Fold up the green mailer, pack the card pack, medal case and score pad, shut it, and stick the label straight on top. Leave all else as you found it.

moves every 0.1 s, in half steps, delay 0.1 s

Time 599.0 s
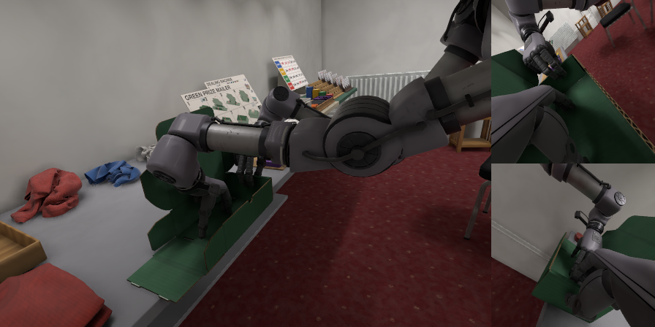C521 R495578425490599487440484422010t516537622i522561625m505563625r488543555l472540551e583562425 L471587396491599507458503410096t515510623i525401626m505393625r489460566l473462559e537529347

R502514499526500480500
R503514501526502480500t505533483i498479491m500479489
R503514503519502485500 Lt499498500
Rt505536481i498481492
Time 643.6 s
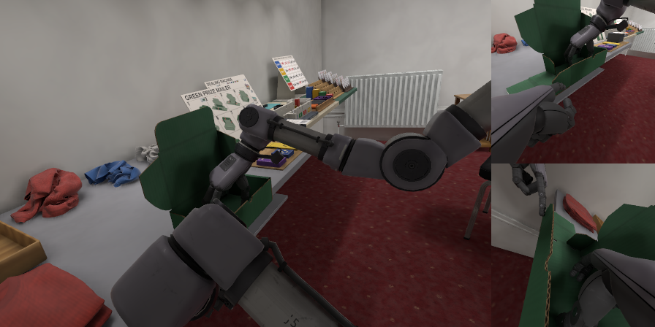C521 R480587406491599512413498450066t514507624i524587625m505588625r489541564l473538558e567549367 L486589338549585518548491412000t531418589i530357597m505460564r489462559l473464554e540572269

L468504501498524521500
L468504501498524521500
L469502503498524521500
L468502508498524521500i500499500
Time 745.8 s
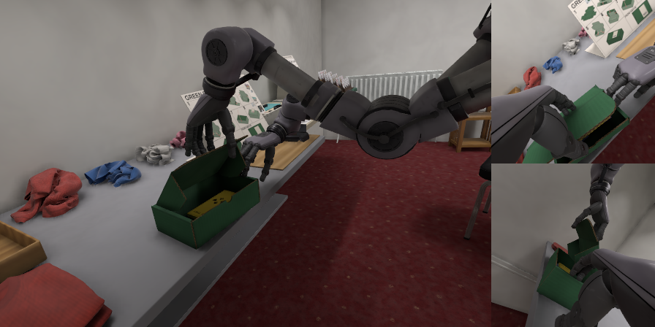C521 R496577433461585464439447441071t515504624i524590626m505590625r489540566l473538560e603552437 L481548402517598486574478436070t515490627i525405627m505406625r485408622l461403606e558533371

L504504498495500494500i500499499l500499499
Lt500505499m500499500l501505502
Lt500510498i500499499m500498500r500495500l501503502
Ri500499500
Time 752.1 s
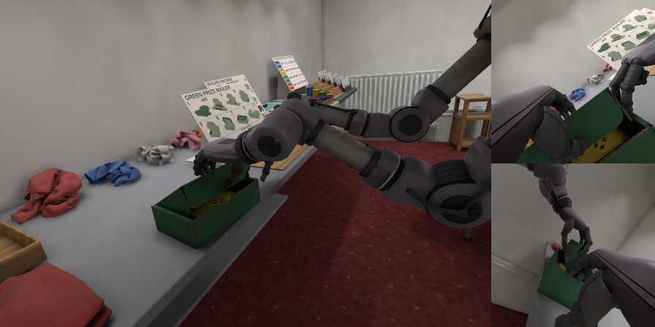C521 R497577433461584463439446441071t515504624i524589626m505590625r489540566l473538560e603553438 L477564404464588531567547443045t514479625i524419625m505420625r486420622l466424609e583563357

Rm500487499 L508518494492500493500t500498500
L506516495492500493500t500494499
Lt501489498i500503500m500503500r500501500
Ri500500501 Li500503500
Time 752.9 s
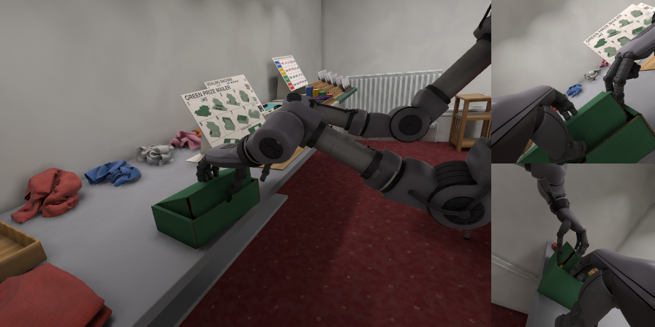C521 R497577433461584463439446441070t515504624i524589626m505589625r489540566l473538560e603553438 L479567403467590528569543441047t514480624i524418625m505418625r486421622l466424609e583563357

R510506508 L505508498498500496500t500497500i500501500m500502500
R516486517 L510510493t500501500i500499500m500499500r500499500
R521472523504500494500 L514512492492500493500l500499500
R526462523m500505500 L515514489487500486500r500499500
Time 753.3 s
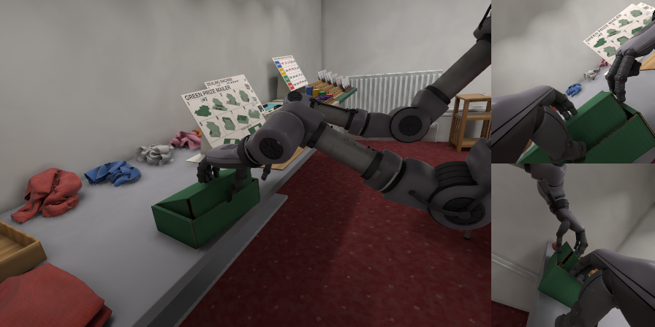C521 R499575436463586464438448441065t515504624i524589626m505579625r489540566l473538560e604553439 L480568402469591527569541441049t514481625i524417625m505416626r486420622l466424609e583563357

R526464523m500510500 L511514491485500481500t500501500i500499500m500500499r500498500l500498500
R527466521m500510500 L511514491483500481500t500503500i500499500m500499500r500497500l499497500
R520476515 L511514491484500483500t500507500i500495500m500496500r499494500l499493500
L512514492486500484500t501513500i501491500m500493500r499492500l498489500
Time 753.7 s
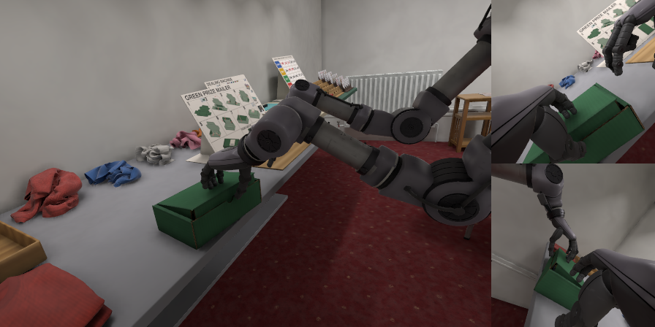C521 R504567440463586465438449440069t515504624i524589626m505588625r489540566l473538560e606555441 L483570400480597517573526437054t514482625i524415625m505412625r486418622l465421609e581561359

L510512493489500485500t501515500i501489500m500490500r499490500l498489499
L508510494491500489500i501493500m500492500r499494500
L505510496i500498500m500494500
L504508498i500502500
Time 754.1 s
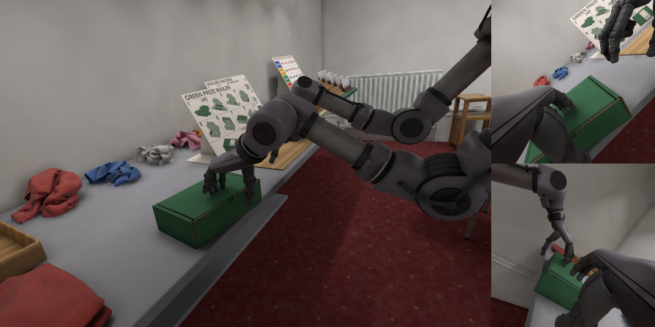C521 R505567441464586465438450440070t515504624i524589626m505589625r489540566l473538560e606555441 L485573398489599510575515436079t515497625i525404626m505402625r485408622l463409608e579559360

L502506499499500498500i500503500m500498500
Lm500500501
Lm500501501
Lm500502501
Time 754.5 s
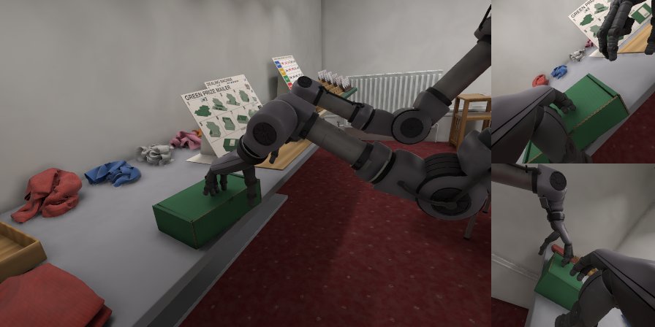C521 R505566441464586465438449440070t515504624i524589626m505589625r489540566l473538560e606555441 L485573398489599509575514436080t515499625i525406625m505401625r485408622l463409608e579559360

Lm500502500
Li500501500m500503500
R503500501t500502500i500501499m500499500 Li500502500
R523504512488508488500t500505500i500497499m500496500 L502484499m500504501
R553508526473520468500t500509500i499494500m500492500 L502456499i500501500
R572510538463526457500t500511500i499491500m500490500 L494446505495510509500m500502500
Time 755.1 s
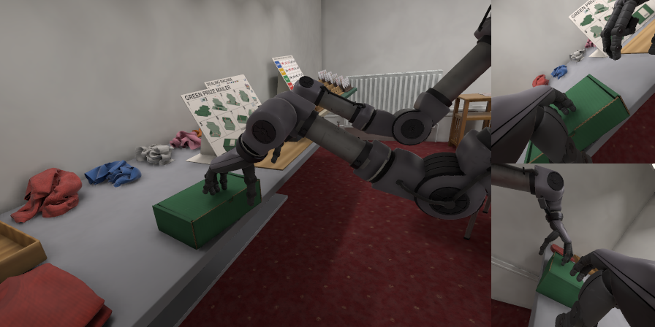C521 R512567444472586457426453453059t515510624i524585625m505583625r489540566l473538560e610558443 L485567398489599509575514435077t515499625i525408625m505405626r485408622l463409608e578558361

R574508543461528456500t500511500i499490500m500489500 L482458514491526519500
R572506544461530456500t500511500i499489500m500489500 L475468518488536527500m500501500
R572504542461530458500t500509500i499489500m500495500 L474472516487538530500m500502500
R571502545461530458500t500502500i500496500m500495500 L474474516485540531500m500503500
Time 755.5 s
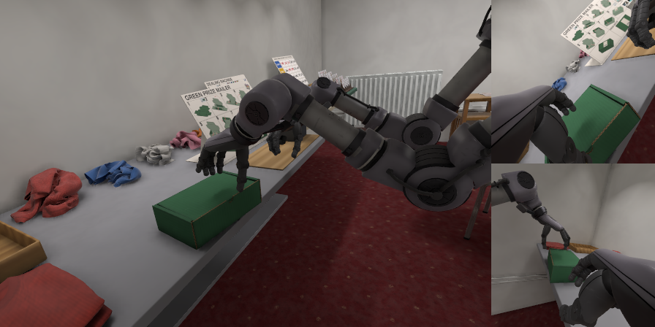C521 R526568452485579441408467479036t515522624i523573625m505572625r489540566l473538560e623564451 L480561401474596505556520419076t515499625i525408625m505406626r485408622l463409608e574555362

R568502549460530459500t500502500i500496500 L475474518487540530500
R563500553460530459500t500503500 L473474519487540530500
R562500555460532459500t500499500i500501500m500500501 L472472517487540530500
R558498557460532461500t500501500i500499500m500499500 L474474516487540530500
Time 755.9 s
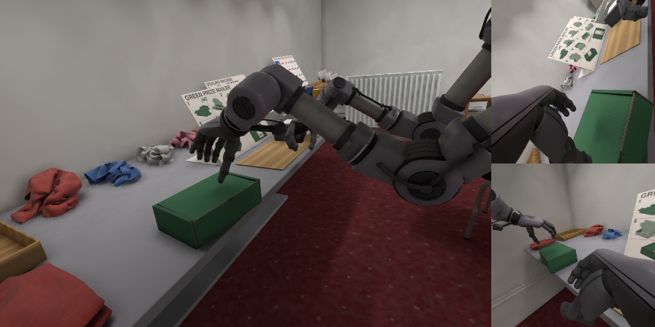C521 R542567463491560421401498510032t515523624i523571625m505570626r489540566l473538560e638566464 L473554405453588507521519404075t515499625i525408625m505408625r485408622l463409608e569552361

R557500560460534461500 L473476514488540532500
R553500564460534461500m500499500 L472474515488540532500
R548502568460534461500 L472474515487540530500
R543502571461536463500 L472474515487538530500
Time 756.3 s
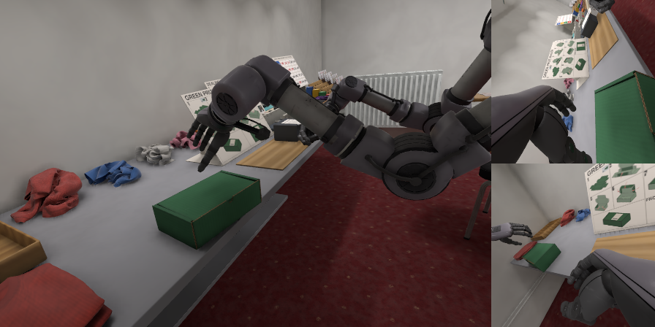C521 R552566476484539409410532530030t515524624i522569625m505569626r489540566l473538560e654562479 L467549409437576515488510401075t515499625i525408625m505408625r485408622l463409608e563547360

R540504574461536463500 L472474515487540530500
R536506576462536464500 L473476514487540530500
R533506577463536466500 L473476512487538530500
R530506581463538466500 L471476513487538530500
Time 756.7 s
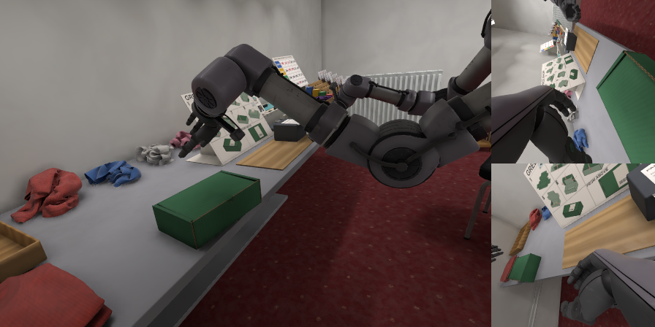C521 R559567493466520408432563538030t515524624i522569625m505569626r489540566l473538560e666552491 L460543412428563528460495408075t515499625i525408625m505408625r485408622l463409608e556540359

R527508584461538467500 L471476513487540530500
R523508586462538469500 L476500511489532525500
R520508588462538469500 L483534506492522517500
R520508588464538468500 L493540503497510508500
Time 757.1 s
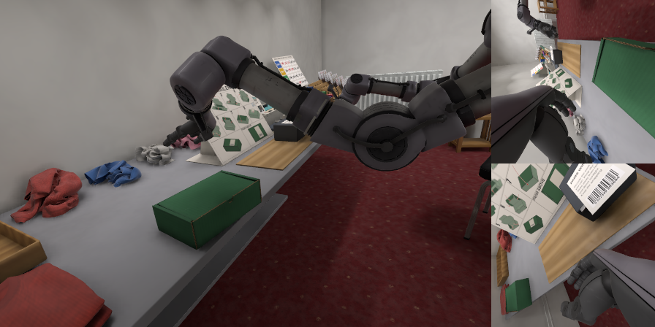C521 R562568509447507415456583534030t515524624i522569625m505569626r489540566l473538560e671544498 L456544415426555538445482419075t515499625i525408625m505408625r485408622l463409608e551533358

R519510592462540469500 L498522501
R518510593462542469500
R514508590463540471500
R514506590464540472500
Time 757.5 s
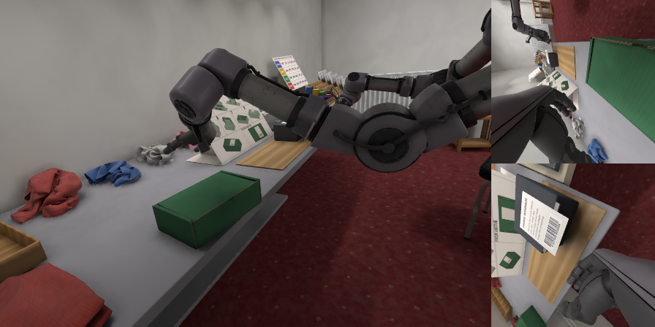C521 R565569529425500434485598516030t515524624i522569625m505569626r489540566l473538560e669540502 L456546415426554539444481420075t515499625i525408625m505408625r485408622l463409608e551534358

R513506588464542474500
R510504561476530480500
R504502529489514490500
R500502504
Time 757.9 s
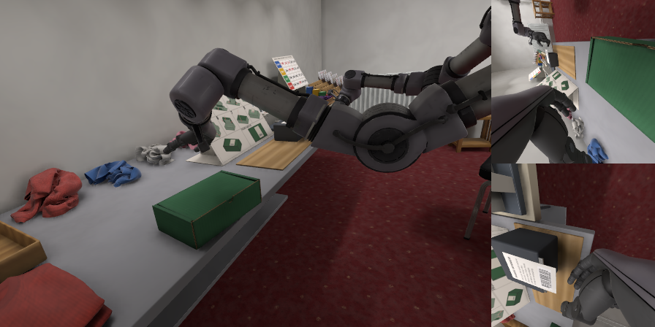C521 R567570543413500451501600499030t515524624i522569625m505569626r489540566l473538560e665537504 L456546415426554539444481420075t515499625i525408625m505408625r485408622l463409608e551534358

hold
hold
hold
hold
L497498499
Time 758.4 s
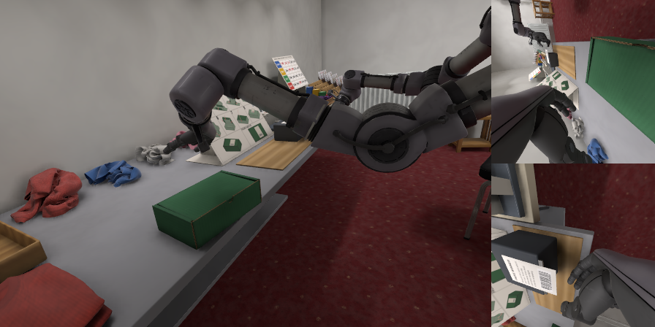C521 R567570543413500451501600500030t515524624i522569625m505569626r489540566l473538560e665537504 L456546415426554539444481420075t515499625i525408625m505408625r485408622l463409608e551534358

hold
hold
hold
Lt514492500i500500501m500510500r501510500
Lt516477500i502482496m500514501r501516500l502509502
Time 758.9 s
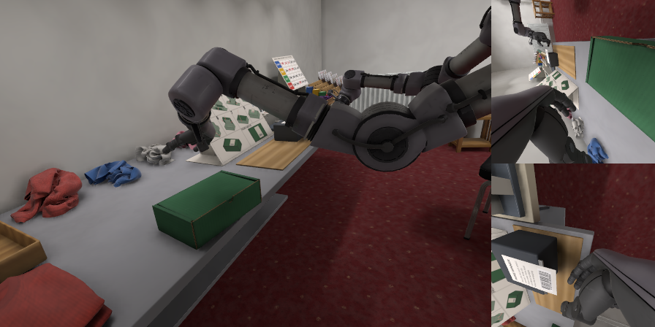C521 R567570543413500451501600500030t515524624i522569625m505569626r489540566l473538560e665537504 L456546415426554539444481420073t518497625i525408626m505410626r485410622l463409608e551533358

Lt512469500i502481495m500514500r502517499l503516504
Lt504460492i502481494m500518495r502518497l503516503
Lt502458483i502482492m500518494r501517495l503516501
Lt501460477i502483491m500517493r501517494l503516500
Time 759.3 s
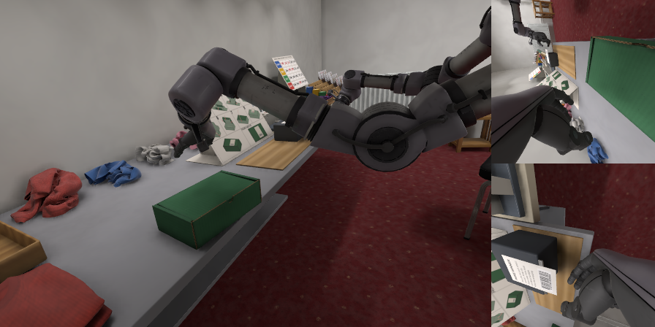C521 R567570543413500451501600500030t515524624i522569625m505569626r489540566l473538560e665537504 L456546415426554539444481420037t530460622i527387620m505430623r487431620l466425612e551533358

Lt501467473i502486491m500516492r501516493l503516499
Lt500478478i501488491m500515491r501515492l503516497
Li501489491m500514490r501514491l503516496
Li501489490m500513489r501513490l503515495
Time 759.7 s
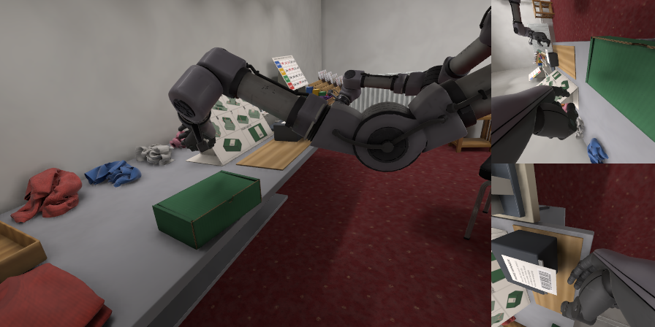C521 R567570543413500451501600500030t515524624i522569625m505569626r489540566l473538560e665537504 L456546415426554539444481420000t531421592i529368609m505450613r489452611l470446610e551533358

Li501491490m500512488r501512489l503515493
Lt500499500i501494493m500511488r501511488l503513493
R497500503 Lm500509487r501510488l502510494
R480502518 Lm500508487r500509487l501506494
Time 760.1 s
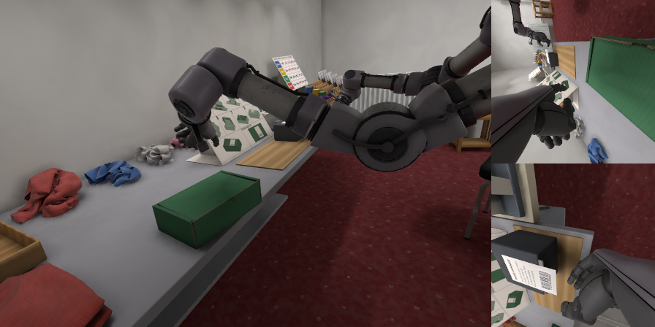C521 R567570543413500451501600500030t515524624i522569625m505569626r489540566l473538560e664537504 L456546415426554539444481420000t531418589i530357597m505467596r490469594l474466601e551533358

R459504531 Lm500506488r500507487l501504496
R456502529 L498498501m500503490r500505488l500503496
R464500518 Lm500500493r500502491l501503496
R484502509 Lm500498495r500500493l500502496
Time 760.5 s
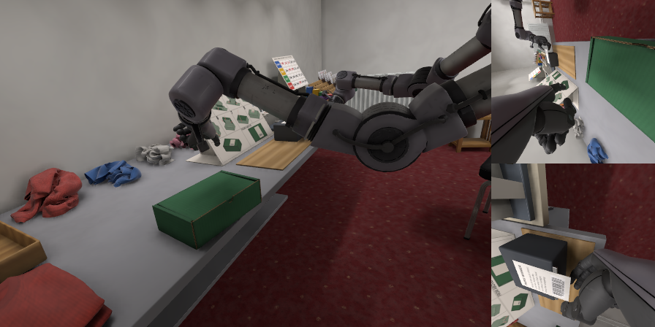C521 R559571548413500451500600500030t515524624i522569625m505569626r489540566l473538560e649537503 L455546415425554539444481419000t531418589i530357597m505473583r490476580l475470596e551534358

R496502502500500500500 Lm500498495r500498495l500502496
Lm500498495r500498495l500502496
Lm500498495r500498495l500502496
Rt500501500i500499500m500498500 Lm500497496r500498495l500501496
